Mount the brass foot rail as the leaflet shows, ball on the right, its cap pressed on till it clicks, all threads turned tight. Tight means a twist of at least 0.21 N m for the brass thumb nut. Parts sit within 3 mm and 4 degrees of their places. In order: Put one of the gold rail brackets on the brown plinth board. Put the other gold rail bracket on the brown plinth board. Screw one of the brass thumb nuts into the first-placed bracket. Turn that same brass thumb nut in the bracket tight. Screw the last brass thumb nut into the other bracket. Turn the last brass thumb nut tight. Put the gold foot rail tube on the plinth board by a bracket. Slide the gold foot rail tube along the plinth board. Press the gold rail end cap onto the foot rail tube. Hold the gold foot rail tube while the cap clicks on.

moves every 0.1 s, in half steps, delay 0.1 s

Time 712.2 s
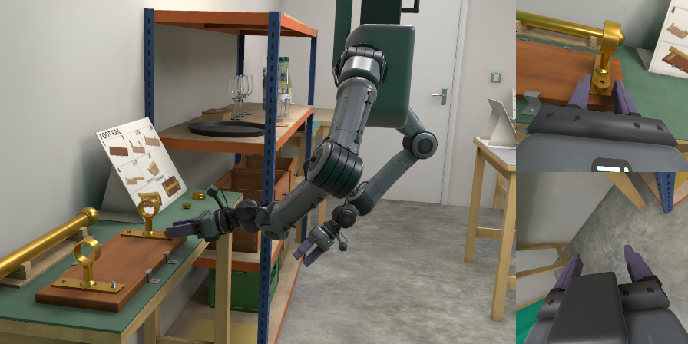C512 R546677720432573487546555570079e645572735 L449616610405526518519500598041e544558541

L433496500
L467494487503498501500
L526500475500484500500
L569502474499470498476
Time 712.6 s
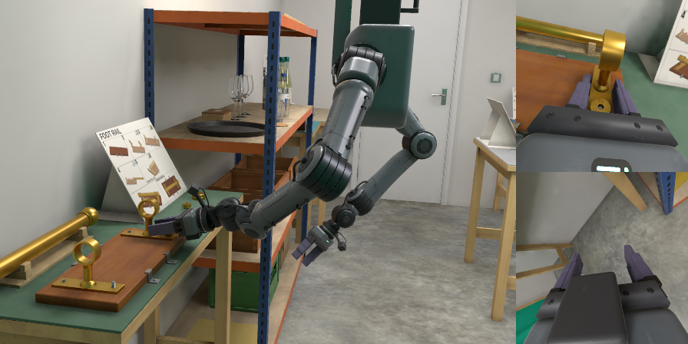C512 R544677721432572487546555570079e645572735 L437615610404525516516500599041e541561545

L556508493498464494500
L531510505499466490500
L500500506500478494500
L492498502
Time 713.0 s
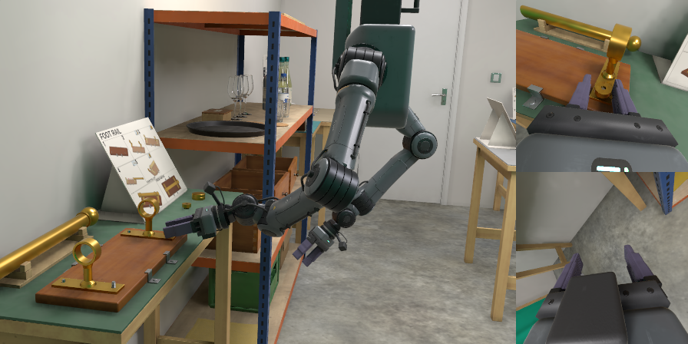C512 R546677721432573487546555570079e645572735 L446616609405529492492499600030e544570553

hold
hold
hold
hold
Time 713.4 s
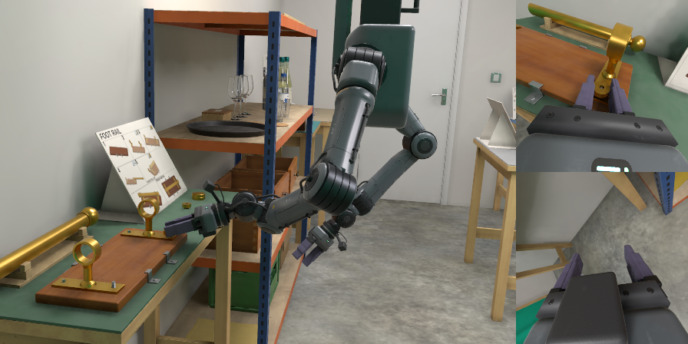C512 R545677721432572487546555570079e645572735 L446616609405530491490500600029e544570553

L494496500501514502500
L492496502501528502500
L495496504500536500500
L497496505498536501500
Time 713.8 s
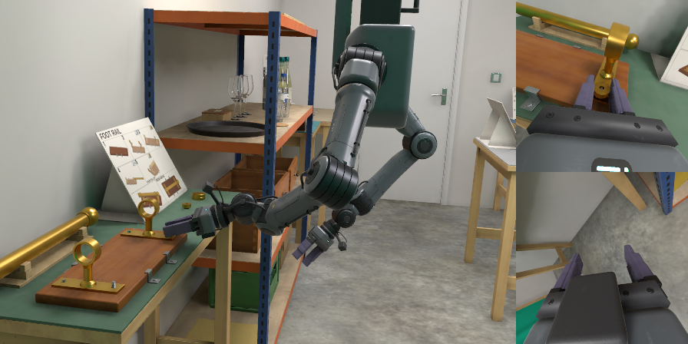C512 R545677721432572487546555570079e645572735 L446616610405530507507500600029e544563545

L497496505501536502500
L501496504501532502500
L501498502500520500500
hold
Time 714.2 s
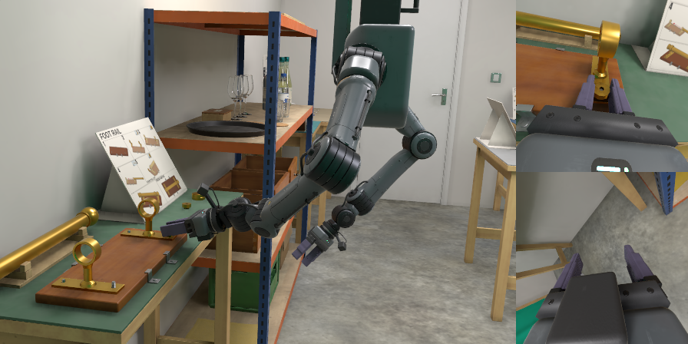C512 R545677721432572487546555570079e645572735 L445616610408529527528500596028e543555539

L500498500
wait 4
L502496499
hold
hold
hold
L502496499500500500518
hold
hold
hold
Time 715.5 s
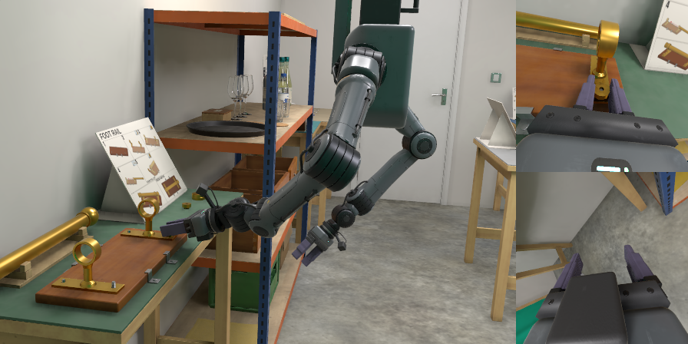C512 R545677721432572487546555570079e645572735 L445616610409530528529500596027e543553538

hold
hold
hold
hold
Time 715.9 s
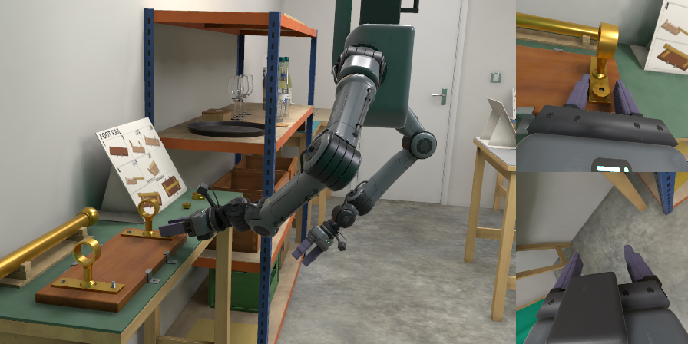C512 R545677721432572487546555570079e645572735 L446615610409529528529500596045e543553538

hold
hold
L498502501
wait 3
L512482498499502498500
